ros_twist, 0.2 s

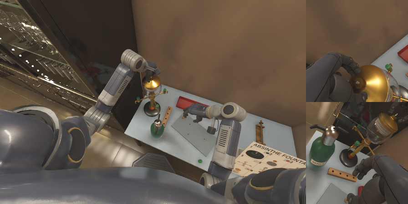R 386 -147 325, 0 1 -100, 45 89 1, 39, tips 14 20 124, 24 73 125, 7 73 126, -10 40 66, -22 39 59. L 556 120 425, 3 -2 -100, -95 30 -3, 41, tips 15 -19 124, 24 -75 126, 6 -74 126, -10 -41 64, -22 -40 57. Base. Head 12 60. Camera 99 14 936, 49 10 -86, 21 -98 0

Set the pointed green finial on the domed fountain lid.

right_twist: {linear: {x: 0.000, y: 0.000, z: 0.000}, angular: {x: 0.00, y: 0.00, z: 0.00}}
right_gripper: {position: 0.038}
right_thumb: {thumb_x: 0.000, thumb_y: 0.000, thumb_z: 0.000}
right_index: {index_x: 0.000, index_y: 0.000, index_z: 0.000}
right_middle: {middle_x: 0.000, middle_y: 0.000, middle_z: 0.000}
right_ring: {ring_x: 0.000, ring_y: 0.000, ring_z: 0.000}
right_little: {little_x: 0.000, little_y: 0.000, little_z: 0.000}
left_twist: {linear: {x: -0.001, y: -0.001, z: 0.031}, angular: {x: 0.00, y: 0.00, z: 0.00}}
left_gripper: {position: 0.041}
left_thumb: {thumb_x: 0.000, thumb_y: 0.000, thumb_z: 0.000}
left_index: {index_x: 0.000, index_y: 0.000, index_z: 0.000}
left_middle: {middle_x: 0.000, middle_y: 0.000, middle_z: 0.000}
left_ring: {ring_x: 0.000, ring_y: 0.002, ring_z: 0.006}
left_little: {little_x: 0.000, little_y: 0.000, little_z: 0.000}
cmd_vel: {linear: {x: 0.000, y: 0.000}, angular: {z: 0.00}}
head: {pan: 0.00, tilt: 0.00}
